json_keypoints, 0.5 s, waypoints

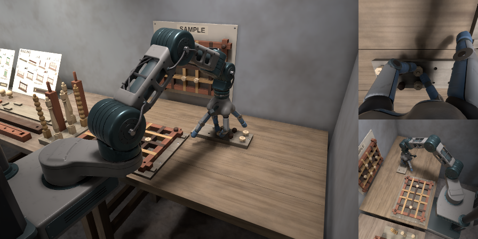R 602 -218 840, 0 0 -100, 62 78 0, 19, tips 0 -19 156, 115 0 146, 0 19 157, -114 0 146. Base. Camera -240 -612 1410, 71 51 -48, 56 -82 -3
{"arm": {"points": [601.6, -217.8, 960.2, 589.8, -233.4, 840.2, 613.8, -203.0, 840.2], "thumb": [0.0, -18.8, 156.0], "index": [114.6, 0.0, 145.8], "middle": [0.0, 18.9, 156.7], "ring": [-113.9, 0.0, 145.8]}, "base": [0.0, 0.0, 0.000]}

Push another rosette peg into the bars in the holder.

{"arm": {"points": [589.3, -208.1, 992.4, 581.9, -218.1, 872.4, 597.1, -198.7, 872.4], "thumb": [0.0, -9.8, 152.0], "index": [101.6, 0.0, 154.1], "middle": [0.0, 1.9, 148.7], "ring": [-99.9, 0.0, 154.0]}}
